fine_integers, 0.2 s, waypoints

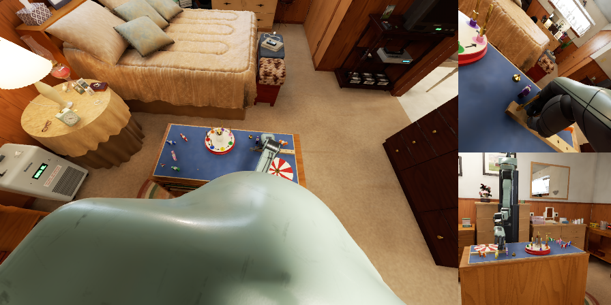R 642 -6 815, 7 -11 -99, 97 25 4, 2, tips 20 45 148, 31 64 150, 8 67 149, -13 49 72. Base. Head 21 62. Camera 69 23 1696, 45 17 -88, 37 -93 0
64189,-631,81520,18536,23796,-606,150,1975,4484,14787,3061,6436,14982,846,6653,14926,-1328,4871,7236,0,0,0,3743,10807

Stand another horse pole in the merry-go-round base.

64132,-596,82151,18535,23795,-606,0,2056,5200,14559,2936,6055,14854,810,6356,14778,-1326,4942,7028,21,-1,1,3724,10812
